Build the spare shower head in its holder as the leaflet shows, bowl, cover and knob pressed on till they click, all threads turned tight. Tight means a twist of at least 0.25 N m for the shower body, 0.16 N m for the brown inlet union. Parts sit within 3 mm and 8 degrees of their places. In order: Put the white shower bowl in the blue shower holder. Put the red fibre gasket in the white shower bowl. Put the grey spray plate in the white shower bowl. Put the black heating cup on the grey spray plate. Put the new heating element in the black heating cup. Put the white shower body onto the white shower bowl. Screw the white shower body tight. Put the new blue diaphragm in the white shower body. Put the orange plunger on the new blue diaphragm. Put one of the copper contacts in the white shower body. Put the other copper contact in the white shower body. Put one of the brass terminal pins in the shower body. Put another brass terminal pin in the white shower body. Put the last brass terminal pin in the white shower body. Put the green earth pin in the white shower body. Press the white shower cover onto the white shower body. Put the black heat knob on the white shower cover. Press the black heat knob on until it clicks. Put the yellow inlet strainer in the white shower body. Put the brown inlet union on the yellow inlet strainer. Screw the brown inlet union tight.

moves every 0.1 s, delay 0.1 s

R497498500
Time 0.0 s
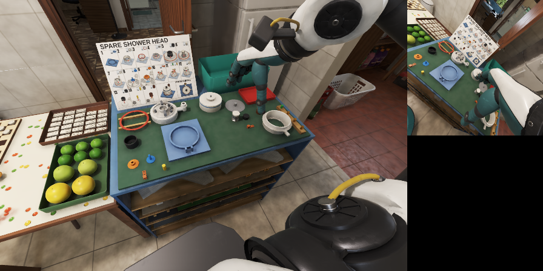C550 R528560333500600500452500588096t515488623i521606624m504606625r487607622l472604602e610540294

hold
R495497501500500501500
R493497502500500502500
R491498504499499503500
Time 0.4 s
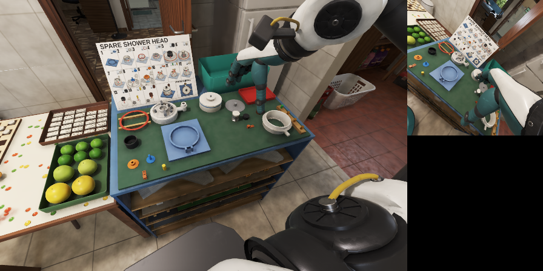C550 R527560333499600500452500588096t515488623i521606624m504606625r487607622l472604602e610542295

R489498506499499505500
R487497508498500507500e497509506
R485497510498500509500e498506506
R483497511498499510500e497509506
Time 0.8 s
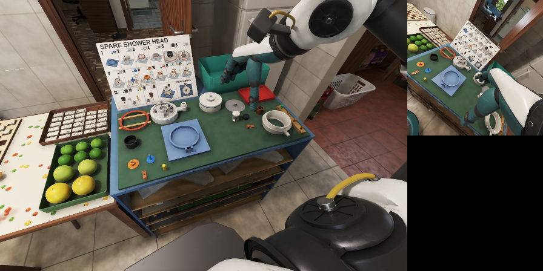C550 R523560336490599498451497587096t515488623i521606624m504606625r487607622l472604602e610543295

R482498513498499511500e496513508
R481497516497500513500e496513508
R480497519497501515500e495514509
R480496522497502516500e497516507
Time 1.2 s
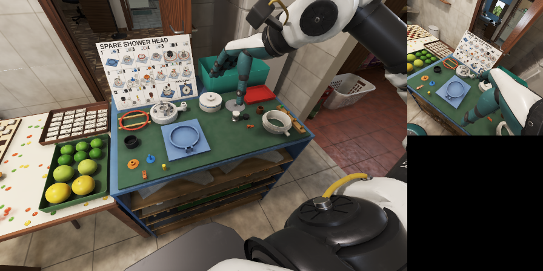C550 R516560342473596493452492587096t515488623i521606624m504606625r487607622l472604602e609546298

R481496525498503517500e496517507
R483496527498504518500e495517506
R485497530498505519500e495518505
R488497534498506519500e497520505
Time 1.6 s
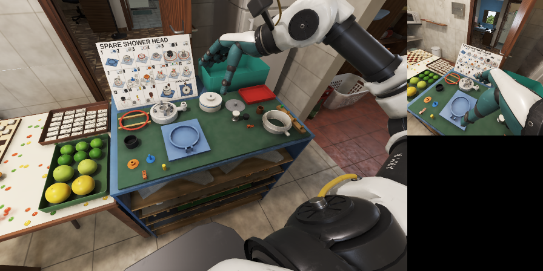C550 R509559353449585492459484590096t515488623i521606624m504606625r487607622l472604602e607553300

R492498537499508520500e494519504
R496500541499510520500e497521502
R502502543500511520500e496521501
R508501545501513521500
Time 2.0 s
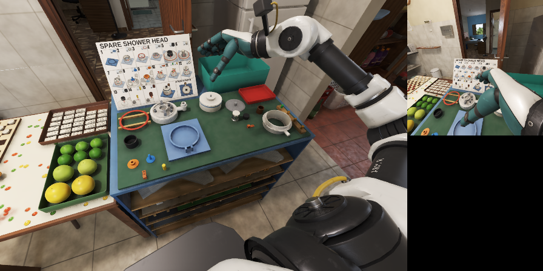C550 R506558370425566498476476594096t515488623i521606624m504606625r487607622l472604602e605563302

R513506546501515521500
R520505546501517521500
R526507546500518522500
R533508544499520525500
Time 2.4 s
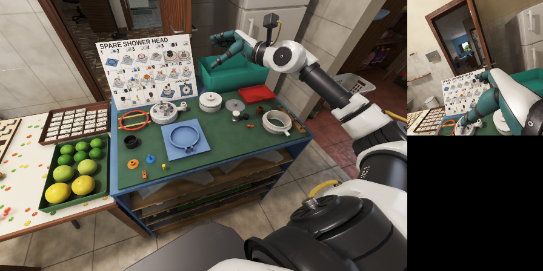C550 R513560391410540517506472596096t515488623i521606624m504606625r487607622l472604602e603571302

R539509541498521529500
R545509538495521535500
R552510535492522544500e488531494
R556509528490521551500
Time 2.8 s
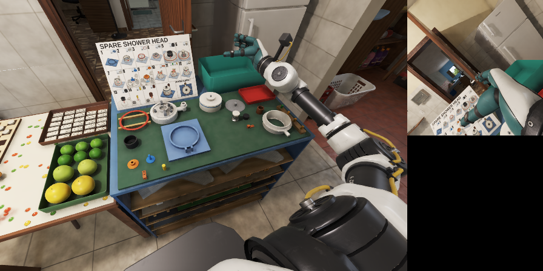C550 R532563410411498545545491589096t515488623i521606624m504606625r487607622l472604602e599583300

R556508520491517556500
R553507515492514559500
R548504510495511560500
R544503506497509560500
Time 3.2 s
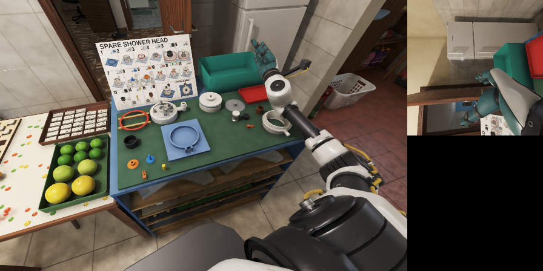C550 R558566420451444567550545574096t515488623i521606624m504606625r487607622l472604602e594594298

R541501504500508562500
R537499503502508563500
R532498502504507565500
R524496501506506564500
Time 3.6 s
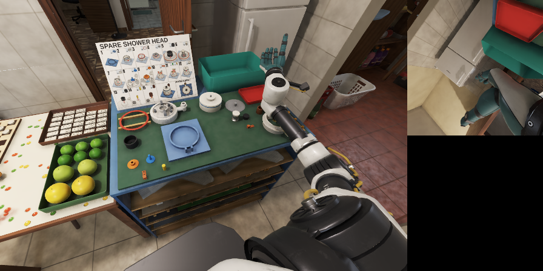C550 R579567423522430568502570571096t515488623i521606624m504606625r487607622l472604602e587600300

R516495500506506563500
R508494500505505560500
R500494501504504556500
R493495502502503551500
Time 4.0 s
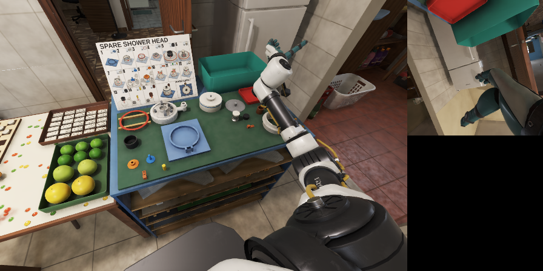C550 R587568423576473560453541578096t515488623i521606624m504606625r487607622l472604602e580600306

R488497501500502547500
R486500501497501542500
R485503500494501538500
R486507500492500534500
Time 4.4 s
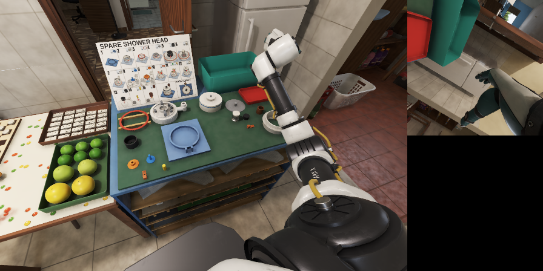C550 R583570424577529557440505580096t515488623i521606624m504606625r487607622l472604602e575596313

R488512499490500530500
R491516498488500527500
R493518497487500523500
R496520496487501521500
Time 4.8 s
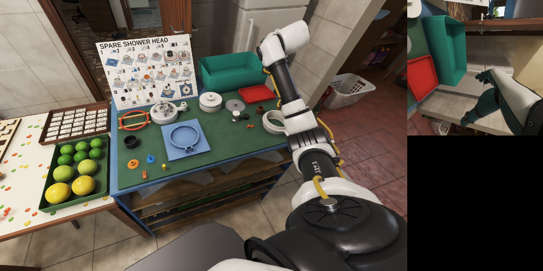C550 R577579424556567548441491581096t515488623i521606624m504606625r487607622l472604602e575591316

R499522494487501519500
R501522493487501517500
R503521492487501515500
R505520491488501514500
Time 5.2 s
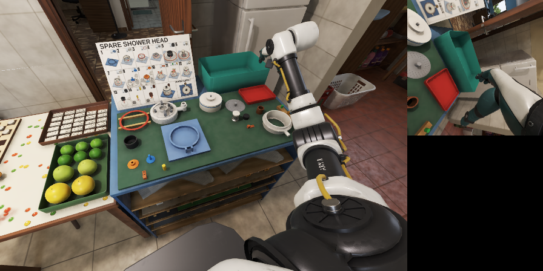C550 R576589422538586534445491583096t515488623i521606624m504606625r487607622l472604602e577587317

R505519491489502513500
R505517490489502512500
R504514490490501511500
R504511491492501510500
